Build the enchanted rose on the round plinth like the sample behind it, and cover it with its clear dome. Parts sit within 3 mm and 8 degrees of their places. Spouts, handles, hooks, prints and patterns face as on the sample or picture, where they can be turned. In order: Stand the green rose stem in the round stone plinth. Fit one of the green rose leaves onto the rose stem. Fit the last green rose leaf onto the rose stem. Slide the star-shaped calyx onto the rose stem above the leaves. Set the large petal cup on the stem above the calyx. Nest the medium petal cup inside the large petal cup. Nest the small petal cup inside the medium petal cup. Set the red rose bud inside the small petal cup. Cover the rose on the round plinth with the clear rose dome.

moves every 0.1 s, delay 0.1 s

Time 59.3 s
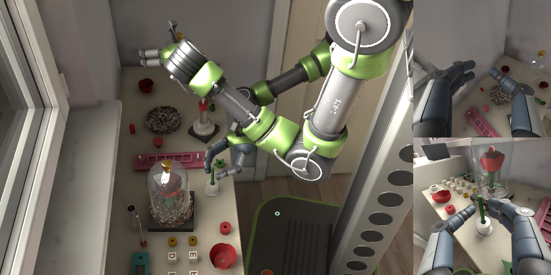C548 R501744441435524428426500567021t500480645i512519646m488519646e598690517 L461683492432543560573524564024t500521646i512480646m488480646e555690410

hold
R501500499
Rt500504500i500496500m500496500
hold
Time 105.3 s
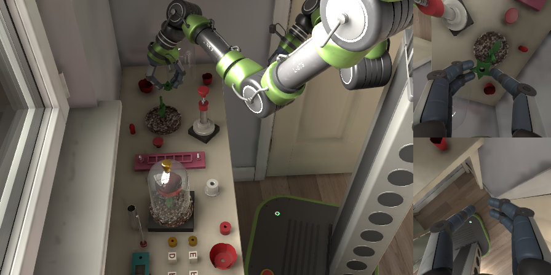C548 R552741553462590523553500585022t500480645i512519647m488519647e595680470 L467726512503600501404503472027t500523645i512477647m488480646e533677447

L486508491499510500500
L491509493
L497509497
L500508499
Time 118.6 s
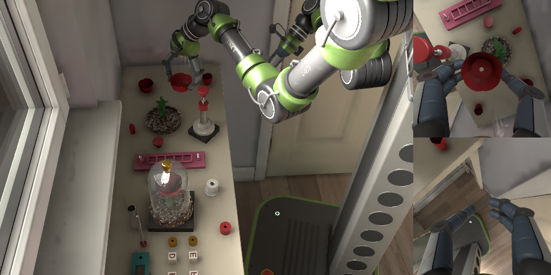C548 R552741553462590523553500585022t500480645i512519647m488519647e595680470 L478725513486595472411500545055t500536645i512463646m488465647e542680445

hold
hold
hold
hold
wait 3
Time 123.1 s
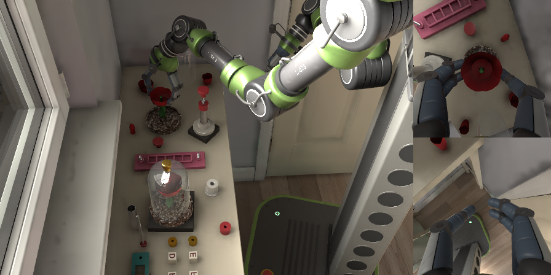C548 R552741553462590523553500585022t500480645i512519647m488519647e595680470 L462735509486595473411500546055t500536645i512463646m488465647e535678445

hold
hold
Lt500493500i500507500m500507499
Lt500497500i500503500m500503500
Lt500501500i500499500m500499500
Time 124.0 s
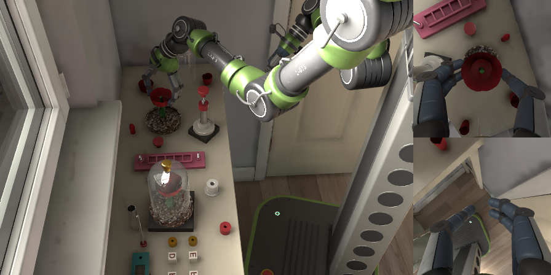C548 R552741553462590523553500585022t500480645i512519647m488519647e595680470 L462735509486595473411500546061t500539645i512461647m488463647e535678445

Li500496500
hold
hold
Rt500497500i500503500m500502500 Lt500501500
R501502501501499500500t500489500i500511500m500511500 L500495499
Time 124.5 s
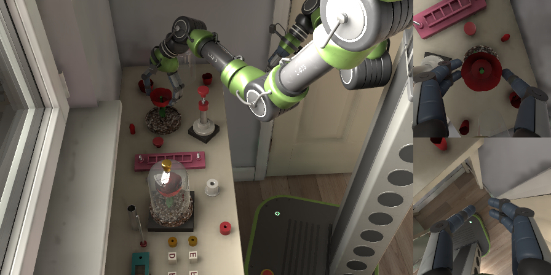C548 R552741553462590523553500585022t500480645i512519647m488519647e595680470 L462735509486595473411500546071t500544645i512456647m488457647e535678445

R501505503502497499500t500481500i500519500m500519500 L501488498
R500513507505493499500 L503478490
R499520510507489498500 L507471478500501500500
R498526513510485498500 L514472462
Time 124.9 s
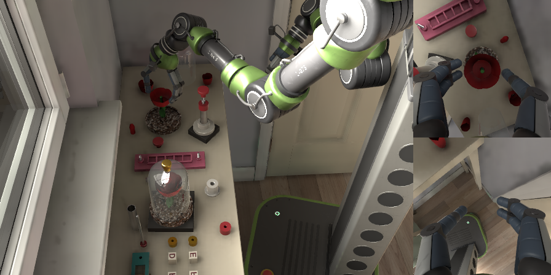C548 R552744554462589524549497587056t500462646i512536647m488536647e595680472 L462731507486595473411500546071t500545645i512456647m488456647e535679444

R498529514512483497500 L521478449
R497530514513481496500 L528487441500499500500
R495530513512480496500 L532494438500498500500
R494529513512480496500 L534500439499495500500
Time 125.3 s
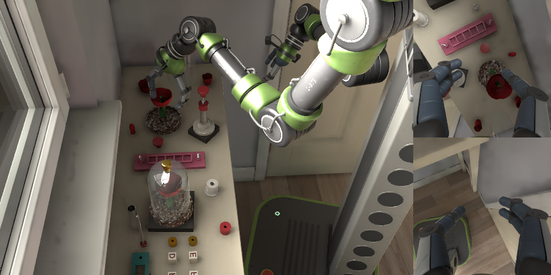C548 R551754560460587528530483594061t500460645i512538647m488538647e596683477 L469724491486595474411499547071t500545645i512456647m488456647e543685432

R494529512512480497500 L535503440499493500500
R493528511512480497500 L537506442499490500500
R492527511511480497500 L538509443499488500500
R489525509511480497500 L539511443499486500500
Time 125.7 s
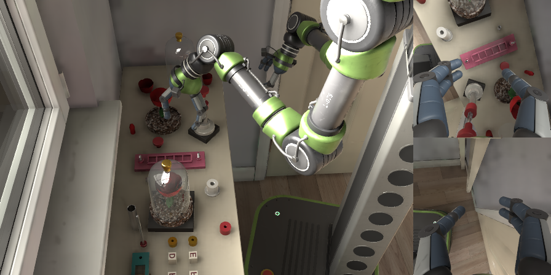C548 R548764564456585530506469595061t500460645i512538647m488538647e597685484 L481725471488595473408499539071t500545645i512456647m488456647e555690415

R487522508511480498500 L538512443500484500500
R484518504510479498500 L537513443500482500500
R481513502510479498500 L537514443500481499500
R479506498510479497500 L535516442499480499500
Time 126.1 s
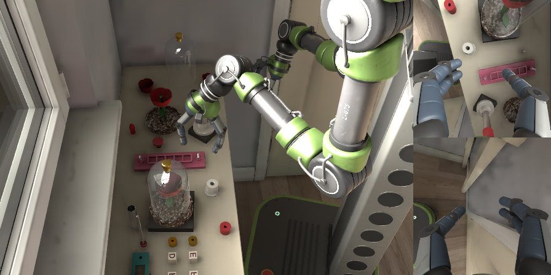C548 R543772566451582529483458589061t500460645i512538647m488538647e598687491 L494729451493595471402499521071t500545645i512456647m488456647e567690400

R478499495510479497500 L533516442499479500500
R479493491509479497500 L530517440499479500500
R480489490509479498500 L526517439499479500500
R481486490509479498500 L520517440500481500500
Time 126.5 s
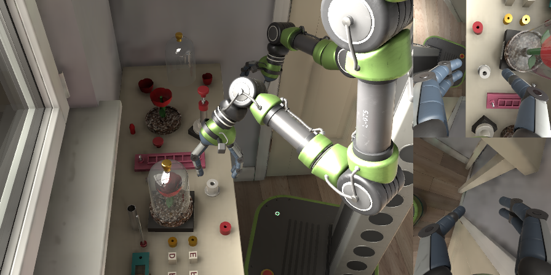C548 R536771565447581526460450577061t500460645i512538647m488538647e600688494 L504735431501595470400500497071t500545645i512456647m488456647e580687387

R482484489508478498500 L513516444500483500500
R483483489508478497500 L506512456500487500500
R483483489508478497500 L502508469499491500500
R483483490508478497500 L500504483
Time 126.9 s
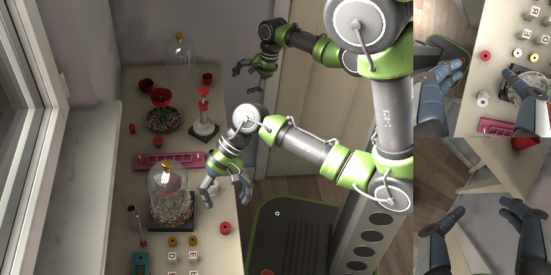C548 R530766561444580520441444558061t500460645i512538647m488538647e603688496 L509740413507596471403500478071t500545645i512456647m488456647e593683385

R484482490508478498500 L499502492
R484481490507478497500
R484481490507478497500 L500500499
R484481490507478497500
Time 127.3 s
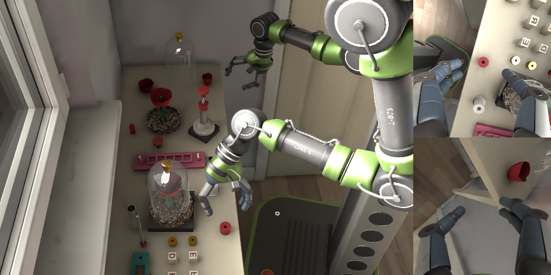C548 R524760557442581513427442536061t500460645i512538647m488538647e605688499 L508741410508595471403500475071t500545645i512456647m488456647e595682387

R483481490507478497500
R483481490507478497500
R483480490507478497500
R483480490507478497500
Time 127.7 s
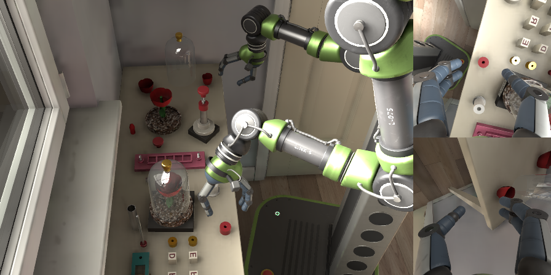C548 R518754554444582504418443511061t500460645i512538647m488538647e604688502 L508741410507595470403500475071t500545645i512456647m488456647e595682387

R483479490506478496500
R482479490506478496500
R482479490506478496500
R481479490507478496500
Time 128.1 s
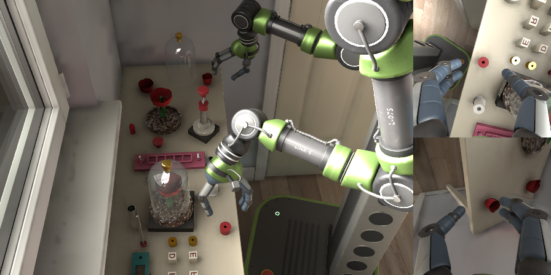C548 R512747550447585497416447485061t500460645i512538647m488538647e602689506 L508741410507595470403500475071t500545645i512456647m488456647e595682387

R480479490507478496500
R479479490506478495500
R479478490506478495500
R478478490506478495500
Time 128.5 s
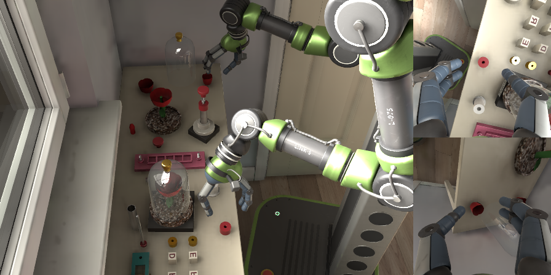C548 R505740547454588490421454460061t500460645i512538647m488538647e597690510 L508741410507595470403500475071t500545645i512456647m488456647e595682387

R477478490506478495500
R475478490506478495500
R474478491506478495500
R471478491507479495500
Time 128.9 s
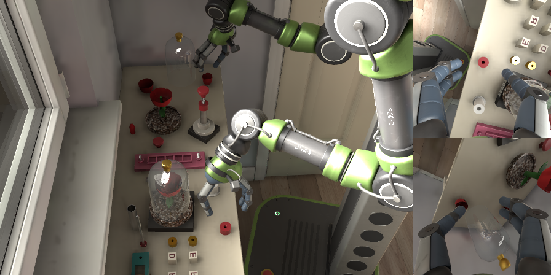C548 R497733543462592486432462437061t500460645i512538647m488538647e588690514 L508741410507595470403500475071t500545645i512456647m488456647e595682387

R470478492507479494500
R467478492507479494500
R465479493507478494500
R461481494507478494500
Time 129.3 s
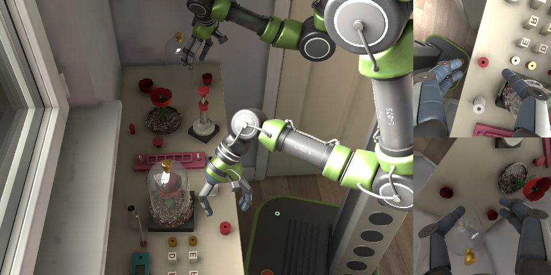C548 R487726541473595485448473419061t500460645i512538647m488538647e576690517 L508741410507595470403500475071t500545645i512456647m488456647e595682387

R458484495507479494500
R453489498507479494500
R449495501507479493500
R445506506507479493500
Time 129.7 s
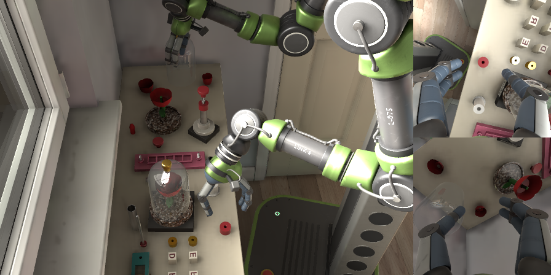C548 R472721540484598488468483407061t500460645i512538647m488538647e560686518 L508741410507595470403500475071t500545645i512456647m488456647e595682387

R444517510507480494500
R448531514507482494500
R455541516507484495500
R466548515506486496500
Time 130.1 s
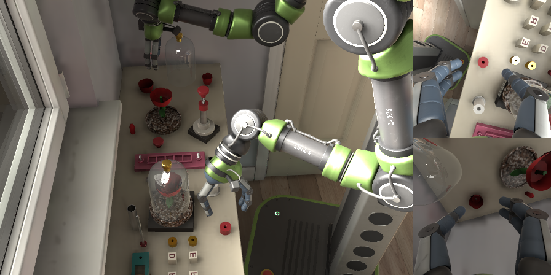C548 R454728543495600493490493401061t500460645i512538647m488538647e542678519 L508741410507595470403500475071t500545645i512456647m488456647e595682387

R476550512504489498500
R486542509503492499500
R493531506502495500500
R497517503
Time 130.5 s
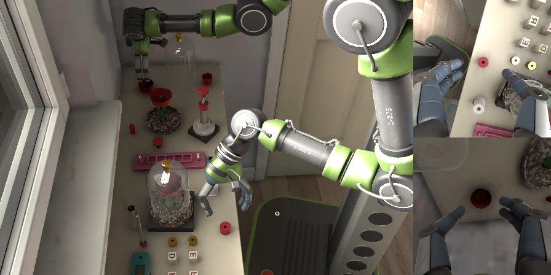C548 R445743548500600497502497400061t500460645i512538647m488538647e530670521 L508741410507595470403500475071t500545645i512456647m488456647e595682387

R500508501501499500500
R501502500
hold
hold
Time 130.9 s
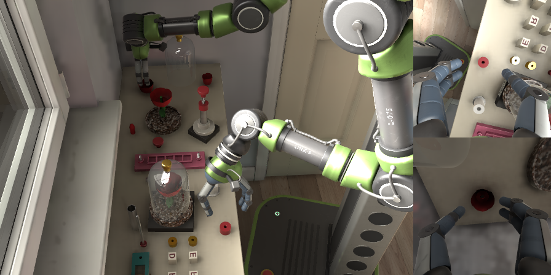C548 R445746548500600499504499400061t500460645i512538647m488538647e528668521 L508741410507595470403500475071t500545645i512456647m488456647e595682387

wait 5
L500500501
hold
hold
hold
R501504500
R502509499
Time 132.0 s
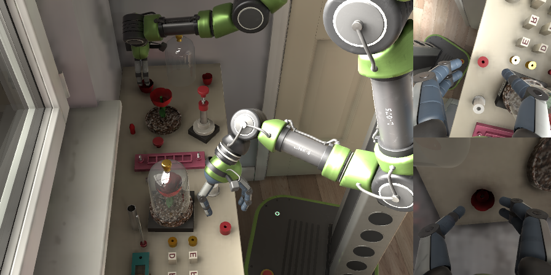C548 R445746548500600499504499400061t500460645i512538647m488538647e528668521 L508741411508595470403500475071t500545645i512456647m488456647e595682387

R502515499
R502518499
R501517500
R502515500
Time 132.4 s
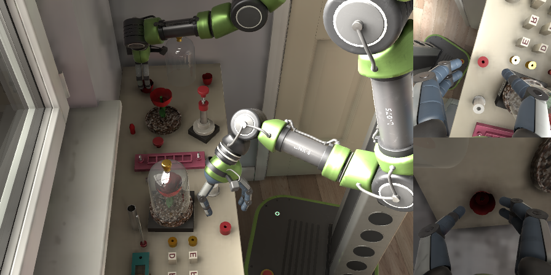C548 R445751548500600498504498400061t500460645i512538647m488538647e527667521 L508741411507595470403500475071t500545645i512456647m488456647e595682387

hold
R501504500
hold
Rt500504500i500496500m500496500
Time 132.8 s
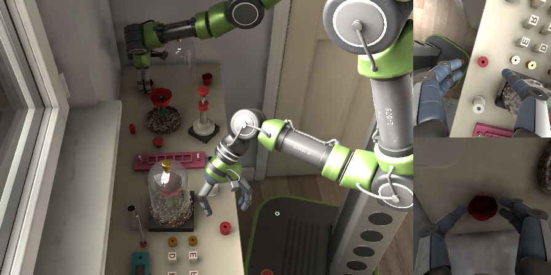C548 R445755548500600499504499400061t500460645i512538647m488538647e525665522 L508741411507595470403500475071t500545645i512456647m488456647e595682387

Rt500505500i500495500m500495500
Rt500505500i500495500m500495500
Rt500505500i500495500m500495500
Rt500505500i500495500m500495500
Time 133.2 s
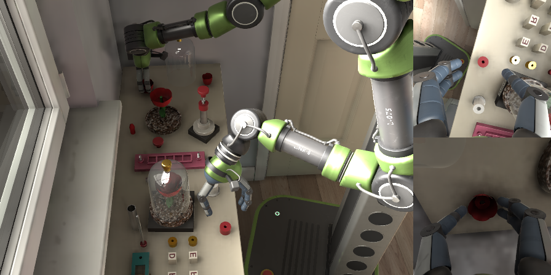C548 R445755548500600499504499400053t500465645i512534647m488534647e524665522 L508741410507595470403500475071t500545645i512456647m488456647e595682387

Rt500505500i500495500m500495500
Rt500502500i500495500m500495500
Ri500499500m500499500
Rt500505499i500497499m500497499
Rt500509498i500494499m500495499
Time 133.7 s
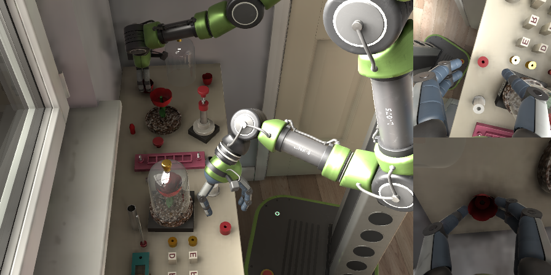C548 R445755548500600499504499400045t500467646i512530647m488530647e524665522 L508741411507595470403500475071t500545645i512456647m488456647e595682387

R501498500t500510497i500493498m500494498
R501494500t500510498m500493499
R501487499i500492498
R503477493500499501500
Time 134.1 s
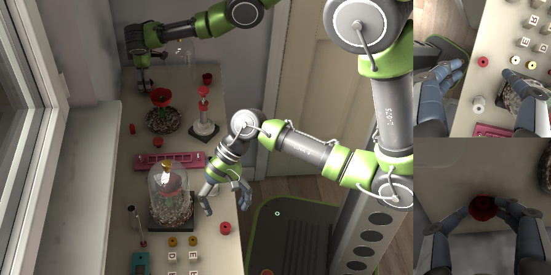C548 R445755548500600499504499400043t500470645i512530647m488530647e525665522 L508741411508595470403500475071t500545645i512456647m488456647e595682387

R504467486500498501500
R506459475500497500500
R508454467500495500500
R509452460500493500500
